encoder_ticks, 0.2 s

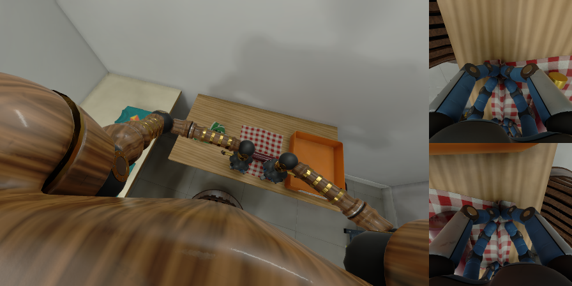R joints 80 52 -134 117 36 -78 -75, 396 -242 838, 0 0 -100, -68 73 0, 22, tips 0 -16 178, 14 1 179, 0 26 178, -26 1 178. L joints 29 46 -116 104 41 -82 -47, 399 -45 838, 0 0 -100, 72 69 0, 17, tips 0 14 178, 16 0 179, 1 -22 178, -25 0 178. Torso joints 558. Base. Camera 91 17 1781, 40 13 -91, 30 -95 0
2960,2642,529,3379,2455,1158,1199,22,0,-16,178,14,1,179,0,26,178,-26,1,178,2383,2569,723,3231,2510,1117,1512,17,0,14,178,16,0,179,1,-22,178,-25,0,178,558,0,0,2048

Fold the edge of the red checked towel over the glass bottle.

2957,2638,529,3372,2454,1162,1199,21,0,-12,179,9,0,179,0,27,178,-28,0,178,2379,2567,725,3223,2508,1121,1511,15,0,10,178,11,0,179,0,-24,179,-26,0,179,557,0,0,2048
